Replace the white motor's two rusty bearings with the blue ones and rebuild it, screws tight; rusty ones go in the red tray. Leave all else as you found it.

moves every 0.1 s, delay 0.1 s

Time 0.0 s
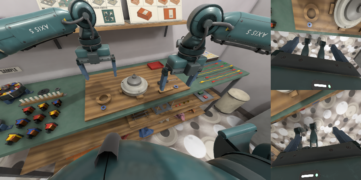C544 R542561318500600500598500521110e613518296 L463560334499600500597501522110e406518287

hold
B501498501
B505494503
B510488505
B515483508
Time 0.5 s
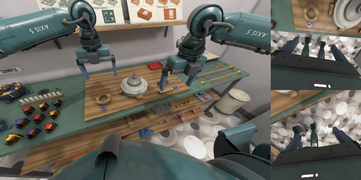C544 R542561319500600500598500521110e613519296 L463560334500600500597500522110e406518287

B519477510
B522473512
B525469514
B527467515
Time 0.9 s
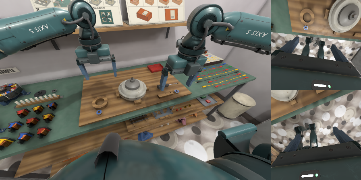C544 R542561318500600500598500521110e612518294 L463560334500600500597500522110e405518286

B529466516
B529465516
B529465516
B528467515
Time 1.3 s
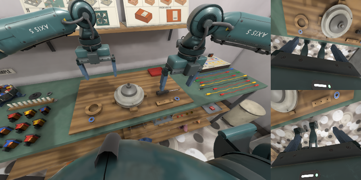C544 R542561318500600500598500521110e612518293 L463560334500600500597500522110e405518285

B526469514
B523472513
B519476511
B515481508
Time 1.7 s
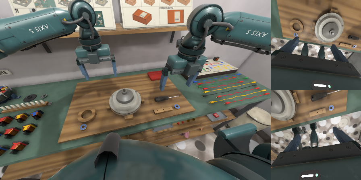C544 R542561318500600500598501521110e612518294 L463560334499600500597501522110e405518286

B511487506
B507493504
hold
hold
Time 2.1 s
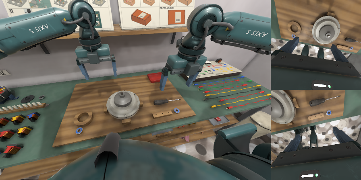C544 R542561318500600499598501521110e613518296 L463560333499600500597501522110e406518287

hold
hold
hold
R499507503500507500460 L496505496500500500460
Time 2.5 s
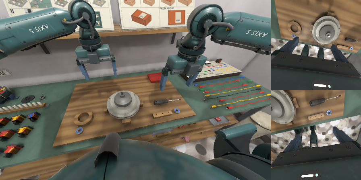C544 R542561318500600500598500521110e613518296 L463560334500600500597501522110e406518287

R498514507500514500460 L491512491500499500460
R497522512500521500460 L484522485500499500460
R497528515500527500460 L478530480500498500460
R497531515500530500466 L475534477500498500460
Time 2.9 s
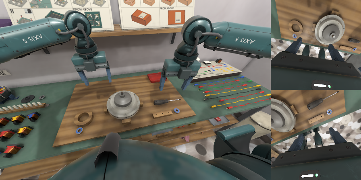C544 R541568322500600499600500497084e613520297 L458567329499600500597501523085e401521284

R497530516500530500500 L474535475
R496530516500530500500e494506508 L474535474500498500500
R496530516501530500500e495504507 L474536475
R497531516501531500500e493505508 L474536475499498500500
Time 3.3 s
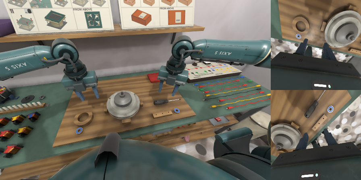C544 R540582329500600499588500453054e610524301 L447582318499600500596500526050e388529275

R497531516500531500500 L474536474499498500500
R497531515500530500500 L474536475500498500500
R496530515501530500500 L474536475500498500500
R497530516501530500500 L475534476
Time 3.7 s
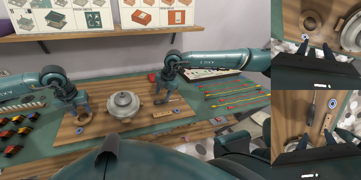C544 R538596336500600499559500419054e607527305 L436598307500600500596500529050e378537262

R497529516500529501500 L477532477500499500500
R497525513500524501500 L482525482
R498517509501517500500 L489515489500499500500
R499509504501509500500 L495507495
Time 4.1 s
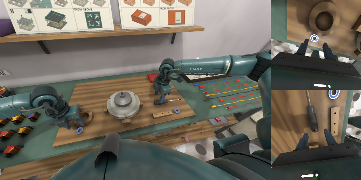C544 R537607342499600500523500403054e603532309 L427610298500600500595500530050e372542249

R500503501
R500500500500500500500 L500500500
hold
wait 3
R501507500 L500505501
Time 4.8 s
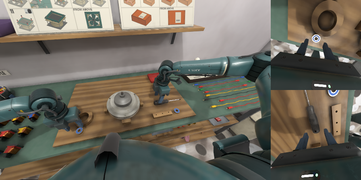C544 R537609343499600500518500402054e602533309 L426611297500600500595500531050e371542248

R501515501500499500500 L500512501
R501523501500498500500e496506503 L501519501e502503505
R501526501500498500500 L500522501
R501524501 L500520500
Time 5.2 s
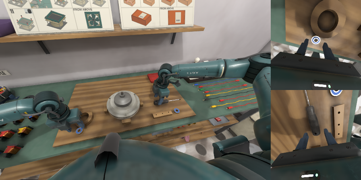C544 R537614343499600500520500402054e601535310 L426616297500600500595500531050e372543249

R500518500500499500500 L500515500
R500509500 L500508500
R500503500
R500500500
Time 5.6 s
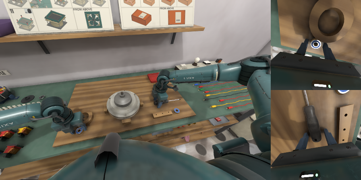C544 R537622343500600500521500402054e599538311 L426622297500600500595500531050e373546250

R500500500500500500460 L500500500500500500473
R500500500500500500460 L500500500
R500500500500500500460
R500500500500500500460
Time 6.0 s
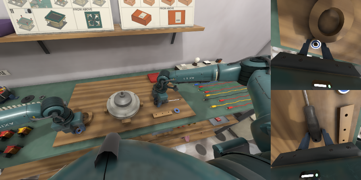C544 R537622343500600500521500402038e599538311 L426622297500600500595500531035e373546250

R500500500500500500466
hold
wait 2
R500491500 L500492500
R498481499500500503500 L501483500
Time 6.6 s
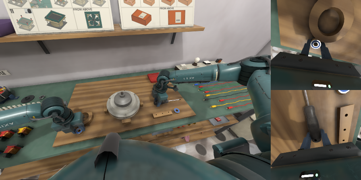C544 R537622343500600500521500402033e599538311 L426622297500600500595500531034e373546250

R493469498498500511500 L507474501500503500500
R488460497495500520500 L516470502500506500500
R488454498494500527500 L531475504500512501500
R491453498493500531500 L543483505500517501500
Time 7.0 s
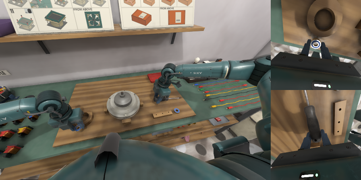C544 R534610342484599497521500402033e606535307 L430613298500600500596500527034e373542251

R496456498492500531500 L549488506499520500500
R501458500493500532500 L550490507500520499500e529496543
R506462501493500532500 L548492506500519500500
R510465502493500532500 L544495506500517500500
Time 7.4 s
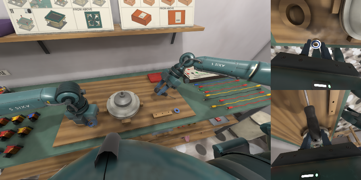C544 R532590342441580487521500402033e617537295 L450606301499600500600501499034e383541269

R514469503493499531500 L532504504500512500500
R517474503493499531500 L518514502500507499500
R520479504493500532500e503507495 L507521501
R521485505494500531500e500510498 L502523501500501500500
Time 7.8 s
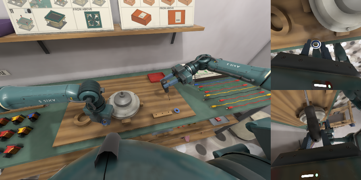C544 R538577343412543481521500402033e622541288 L464608302499600500598501480034e393542280

R517495504496500524500e497512503 L500524500
R511506502497500516500 L500524500
R505511501498500508500 L500521500
R501512500 L500516500
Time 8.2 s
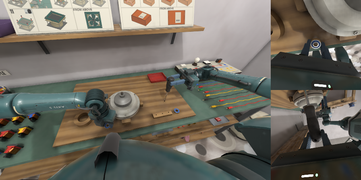C544 R546575345402508479521501402033e621546288 L464619302499600500598501479034e395548280

R499507500 L500509500
R500503499
hold
R500502500
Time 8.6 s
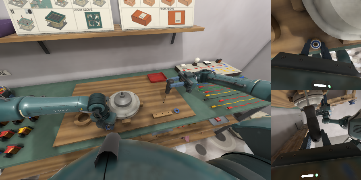C544 R546578345402505479521501402033e620548289 L465623303499600500598501479034e395550281

R500502500500500498506 L500501500500500500514
R502503501501500494500
R504504501502500490500 L500501500
R505505501503500486500
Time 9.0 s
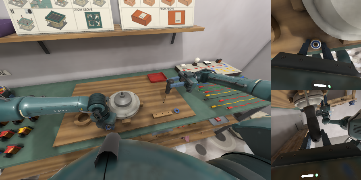C544 R547578345402508479521500402034e621547289 L464623303499600500598501479047e395550280

R505505502504500483500
R506506502504500482500
R507506502504500482500 L500498500
R507506502504501482500 L500491500
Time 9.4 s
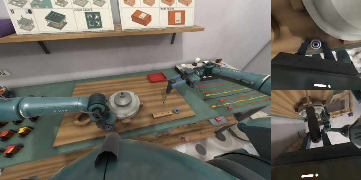C544 R549579346407530479522500402034e622543287 L464623303499600500598501479048e395550281

R507506502504501482500 L500481500
R507506502505500482500 L500467500
R507506502505500482506 L500456501500500500504
R507506502504500482500 L500458501
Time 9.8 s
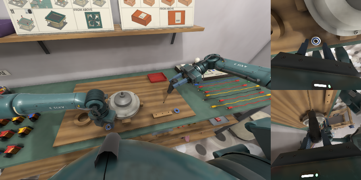C544 R551580346418554482521500402034e623540286 L465615302499600500598501479048e394546281

R506505502504501482500 L502467503
R506505502504501482500 L507474513500497500500
R505505502505500483500 L512476523500495500500
R504504502504500483500 L516473531500493500500
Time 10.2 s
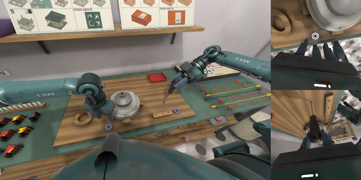C544 R554582347434574486521499402034e623538287 L466599305499600500598501481052e395539282

R502504502504500482500 L519469537500492500500
R501503501505500482500e495490507 L521471541500491500500e515491511
R501503501505500483500 L522477543500491500500e534485518
R502503501504500483500 L523487542500491500500
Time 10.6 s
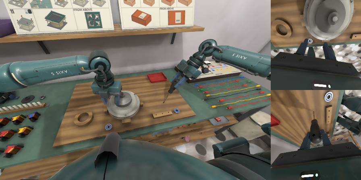C544 R555583347455589490521500402034e621535289 L473587320500600500600500493052e405533289

R502502502504501483500 L522496539500492500500
R501502501504501485500 L514505527500494500500
R501501501504500488500 L506511513
R501501501503500493500 L501509505501499500500
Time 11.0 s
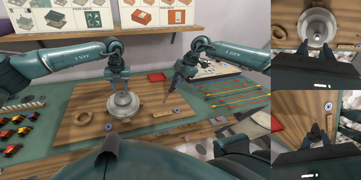C544 R556583347478597495521499402034e618532293 L482584336499600499600501504052e419530295

R500501501501500497500
hold
hold
hold
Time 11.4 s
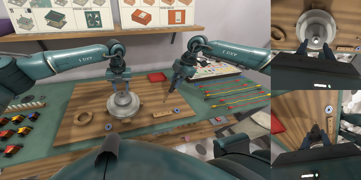C544 R556583347484599497521500402034e617532295 L482586337499600500600501505052e420531295

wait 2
R500501500500500500490 L500505500
L500510500
L500515501
R499500500 L500518501
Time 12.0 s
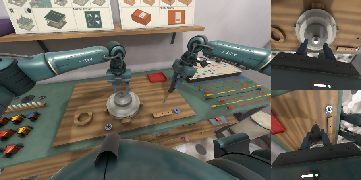C544 R556583347484599497521500402034e617532295 L482588337499600500600501505052e420532295

R495495499501500498500e497493503 L501517501
R489489498501500496500 L501513500500500500475
R480479497502500493500 L500506500
R474474496502500490500
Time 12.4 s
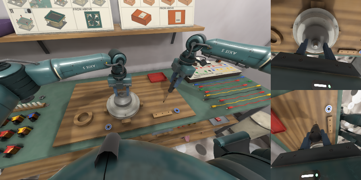C544 R554581347487599498521500402033e616530296 L482595337499600500600501505049e420536296

R477477496502500491500
R485484497501500495500
R493492498500500498500
hold
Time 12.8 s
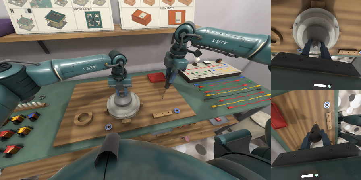C544 R545572345499600500521500402033e608524303 L482595337499600500600501505031e421536296

hold
hold
hold
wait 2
R491492502500507500500 L500492500
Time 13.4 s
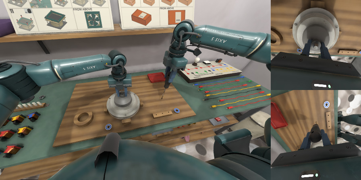C544 R544571345499600500521500402033e607524304 L482595337499600500600501505031e420536296

R481483504500515500500 L500483500
R472474505501522500500 L500472500
R467471505501529500500 L500466500
R469479504500538500500e473482513 L500464500
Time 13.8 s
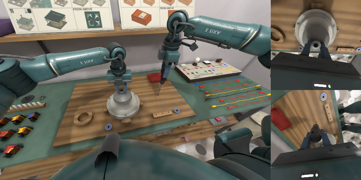C544 R535563347499600500496500400033e602521308 L482587337500600500600500505031e420533295

R473491504500547500500e477486510 L498468500
R476498504501552500500e480490508 L491480501
R477500503501553501500e481491507 L481492503
R476500503500554501500e481491506 L466500506
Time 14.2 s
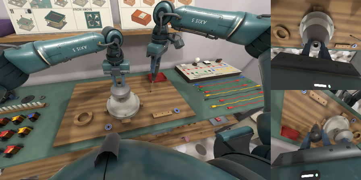C544 R523560348500600500432500426033e591515312 L480576338499600500600501505031e420526295

R476500504500554501500e479491506 L454503508
R476499504500555500500 L448506509
R476499503500555500500 L448507510500499500500
R477500504500554500500 L450511510500498500500
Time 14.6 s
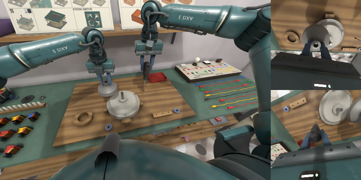C544 R513559350500600500400500498033e582511315 L460577341500600500600500505031e408528290

R477500504500554500500 L450516509500496500500
R476500505500554500500 L452521508500495501500
R477500504500553500500e476490501 L454524508501493501500
R483504503501545501500 L456527508501492500500
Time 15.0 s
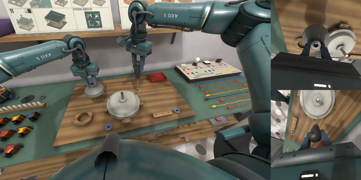C544 R503560351500600500429500571033e572508317 L439585345499600499599501512031e398532284

R490508502501534501500 L456528508500492500500
R496507501500519500500 L457529508500492500500
R499502501499507500500 L458529508500492500500
L463528507500493500500
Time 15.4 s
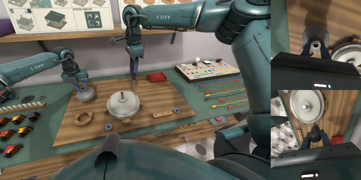C544 R499562352500600500465500594033e566506317 L420597348500600499597500524031e392537279

R501500500500500500500 L469526506501495501500
R501500499 L480525504501497501500
L490523502500498500500
L497520501
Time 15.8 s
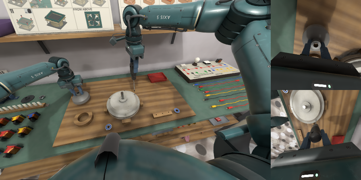C544 R499562352500600500465500594033e566506317 L408609350499600500595501530031e391543278

L499516500
L500509500
hold
hold
